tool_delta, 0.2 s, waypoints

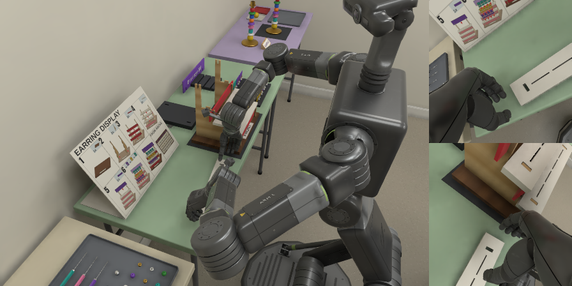R 38 916 989, -21 92 -33, 25 38 89, 80, tips 15 -1 124, 21 94 125, 4 94 125, -12 95 121, -27 96 107. L -29 928 711, 16 99 0, 94 -15 -31, 22, tips 15 -28 125, 21 -65 126, 4 -65 125, -13 -66 121, -27 -68 109. Base. Camera 977, 0 66 75, 100 0 0

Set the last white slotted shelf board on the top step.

R502499511491500497501t500500500i500500500m500500500r500500500l500500500 L502502513500500498500t500500500i500500500m500500500r500500500l500500500 B500500500
